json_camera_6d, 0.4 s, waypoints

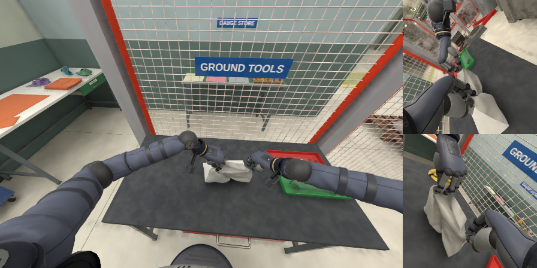R 233 160 627, -7 60 80, -46 -73 51, 0, tips 13 46 122, 18 56 125, 4 54 125, -13 50 122, -28 51 109. L 67 153 634, 8 59 80, -99 -3 11, 0, tips 16 -50 120, 29 -52 125, 5 -56 127, -12 -48 122, -27 -50 109. Base. Head 5 45. Camera 1608, 0 -71 -71
{"right": {"position": [0.233, 0.160, 0.627], "rotation": [-0.885, 0.334, -0.324, -0.461, -0.729, 0.507], "gripper": 0.000, "thumb": [0.013, 0.046, 0.122], "index": [0.018, 0.056, 0.125], "middle": [0.004, 0.054, 0.125], "ring": [-0.013, 0.050, 0.122], "little": [-0.028, 0.051, 0.109]}, "left": {"position": [0.067, 0.153, 0.634], "rotation": [-0.089, 0.807, -0.584, -0.993, -0.027, 0.113], "gripper": 0.000, "thumb": [0.016, -0.050, 0.120], "index": [0.029, -0.052, 0.125], "middle": [0.005, -0.056, 0.127], "ring": [-0.012, -0.048, 0.122], "little": [-0.027, -0.050, 0.109]}, "base": [0.000, 0.000, 0.000], "head": [0.086, 0.786]}

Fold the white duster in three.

{"right": {"position": [0.231, 0.212, 0.626], "rotation": [-0.866, 0.358, -0.350, -0.498, -0.681, 0.537], "gripper": 0.000, "thumb": [0.019, 0.071, 0.107], "index": [0.020, 0.036, 0.116], "middle": [0.005, 0.046, 0.121], "ring": [-0.013, 0.050, 0.122], "little": [-0.028, 0.051, 0.109]}, "left": {"position": [0.065, 0.206, 0.634], "rotation": [-0.100, 0.770, -0.630, -0.994, -0.044, 0.104], "gripper": 0.000, "thumb": [0.019, -0.069, 0.109], "index": [0.020, -0.036, 0.117], "middle": [0.005, -0.042, 0.120], "ring": [-0.012, -0.047, 0.122], "little": [-0.028, -0.050, 0.109]}, "base": [0.000, 0.000, 0.000], "head": [0.086, 0.786]}
